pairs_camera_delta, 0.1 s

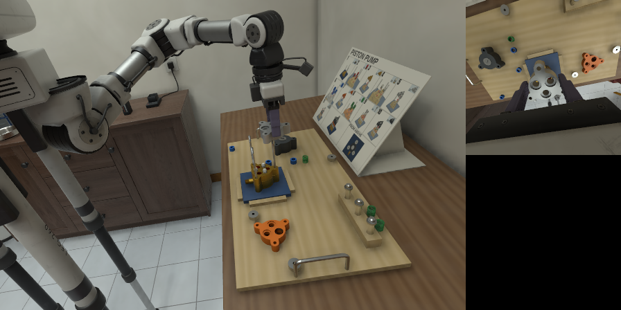R 103 -74 661, 17 84 52, 4 52 -85, 59. Base. Camera 504, -17 -84 -52

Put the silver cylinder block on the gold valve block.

position x=-22 y=+4 z=+5 rotation rx=-0.1 ry=-0.3 rz=+0.4 grip=-11 | base forward=+0 left=+0 turn_left=+0.0
